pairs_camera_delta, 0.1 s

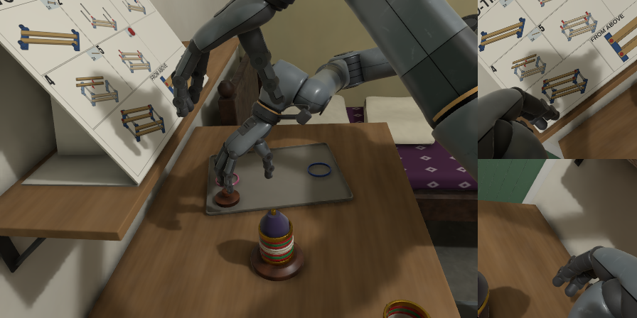R 20 44 796, 11 85 52, -93 27 -24, 77, tips 17 0 123, 28 93 125, 6 93 125, -17 94 121. L -9 -84 490, 11 84 53, 98 -1 -20, 96, tips 17 13 122, 29 -106 123, 6 -107 125, -18 -107 121. Camera 617, -11 -84 -53

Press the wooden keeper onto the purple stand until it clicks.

R: position x=-19 y=+0 z=+48 rotation rx=+0.1 ry=+0.9 rz=+0.5 thumb thumb_x=+0 thumb_y=+0 thumb_z=+0 index index_x=+0 index_y=+1 index_z=+0 middle middle_x=+0 middle_y=+0 middle_z=+0 ring ring_x=+0 ring_y=+0 ring_z=+0 | L: position x=+0 y=+0 z=-1
